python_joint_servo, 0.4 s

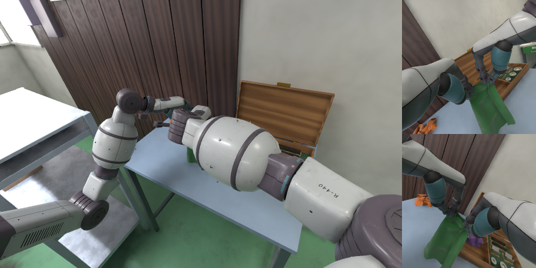R joints 114 34 -93 111 31 -66 88, 795 43 1100, 36 18 -91, 92 8 38, 0, tips 17 54 152, 31 64 155, 6 70 152. L joints 60 12 -5 108 39 -83 -3, 808 116 1103, 29 -31 -91, -82 40 -40, 0, tips 17 -55 151, 31 -59 154, 6 -72 152. Torso joints 474. Base. Camera 289 -304 1554, 65 45 -61, 52 -85 -8
right.servo_j([1.989, 0.591, -1.627, 1.938, 0.538, -1.158, 1.536])
right.gripper.move(0.000)
right.move_thumb(0.017, 0.054, 0.152)
right.move_index(0.031, 0.064, 0.155)
right.move_middle(0.006, 0.070, 0.152)
left.servo_j([1.052, 0.212, -0.088, 1.885, 0.676, -1.455, -0.050])
left.gripper.move(0.000)
left.move_thumb(0.017, -0.055, 0.151)
left.move_index(0.031, -0.059, 0.154)
left.move_middle(0.006, -0.072, 0.152)
torso.move(0.474)
base.move(0.000, 0.000, 0.000)

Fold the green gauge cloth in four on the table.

right.servo_j([1.987, 0.596, -1.627, 1.942, 0.535, -1.155, 1.536])
right.move_thumb(0.026, 0.086, 0.136)
right.move_index(0.028, 0.037, 0.143)
right.move_middle(0.007, 0.066, 0.150)
left.servo_j([1.051, 0.210, -0.091, 1.887, 0.673, -1.456, -0.048])
left.move_thumb(0.026, -0.083, 0.138)
left.move_index(0.028, -0.037, 0.142)
left.move_middle(0.007, -0.066, 0.149)
